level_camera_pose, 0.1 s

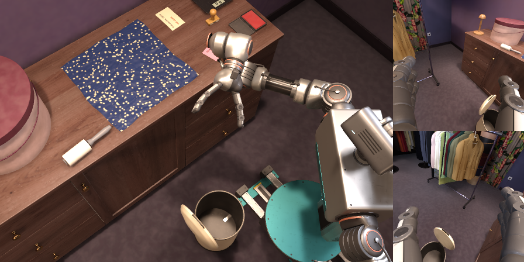R 90 1056 584, -28 32 -90, -94 -26 20, 126, tips 0 -75 145, 23 74 147, 0 74 147, -23 74 147. L 348 1064 68, -96 26 -3, -3 0 100, 126, tips 0 76 145, 23 -74 147, 0 -74 147, -23 -74 147. Base. Camera 2230, 2 89 45, 100 -2 0
R523764396472532410406474520126t500500500i500500500m500500500r500500500 L587766267404526497497500600126t500500500i500500500m500500500r500500500 B500500500

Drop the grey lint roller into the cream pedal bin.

B503494562
